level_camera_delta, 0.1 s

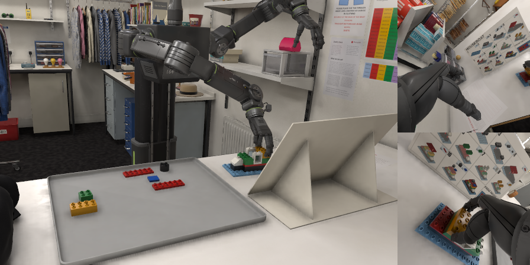R 244 402 1135, 1 100 -1, 34 -1 -94, 57, tips 13 6 104, 20 76 105, 5 76 105, -9 36 47, -19 35 43. L 404 46 1324, 0 100 0, -59 0 81, 81, tips 13 10 103, 18 -89 104, 3 -89 105, -11 -90 102, -24 -88 86. Base. Camera 471, 1 29 96, 100 -5 0

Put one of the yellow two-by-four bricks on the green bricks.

R500502500501500501487t500504500i501498500m499498500r500500500l501499500 L502501497500500500500
